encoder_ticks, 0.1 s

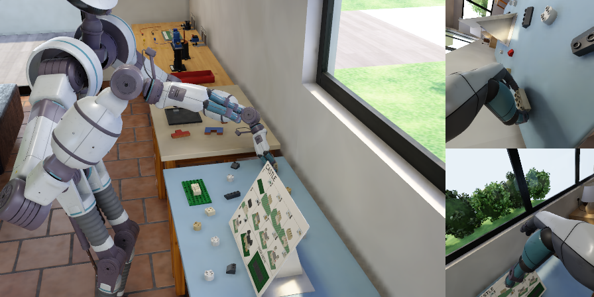R joints 19 61 32 126 -110 72 -111, 575 -440 629, 48 63 -61, 85 -52 14, 119, tips 21 -14 152, 30 130 154, 6 130 155. L joints 32 48 -33 84 85 -42 -95, 710 352 29, 56 7 -83, -12 99 0, 36, tips 21 -19 153, 22 -97 155, 9 -55 84. Torso joints 546. Base. Camera 771 -1630 1135, -13 88 -46, 99 15 0
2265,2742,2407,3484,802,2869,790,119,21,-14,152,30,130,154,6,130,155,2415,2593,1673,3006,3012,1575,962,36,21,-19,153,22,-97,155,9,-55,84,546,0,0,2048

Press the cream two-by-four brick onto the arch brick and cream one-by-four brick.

2264,2741,2409,3484,802,2870,790,119,21,-14,152,30,130,154,6,130,155,2391,2624,1671,3087,2959,1592,1059,21,23,-41,150,24,-76,152,9,-55,80,546,0,0,2048
